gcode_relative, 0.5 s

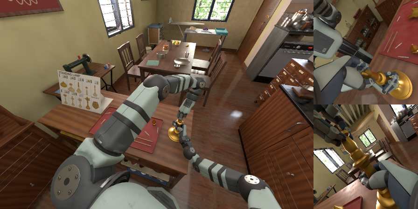R 524 162 955, 17 98 -2, 98 -17 2, 0, tips 13 39 102, 18 42 105, 4 36 102, -10 38 102. L 516 124 1062, 0 0 -100, 100 -6 0, 18, tips 12 -23 104, 20 -54 105, 5 -53 105, -9 -37 47. Base. Head 33 46. Camera 126 44 1548, 58 37 -72, 54 -84 0

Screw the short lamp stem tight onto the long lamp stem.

T1 G91 G1 X-0.3 Y-0.4 Z0.2
T2 G91 G1 X-0.2 Y0.2 Z-0.5 A0.0 B0.3 C9.7 S23.8
T2 M100 (thumb) -0.6 8.0 0.9
T2 M100 (index) 0.3 -6.4 1.3
T2 M100 (middle) 0.1 -6.9 1.0
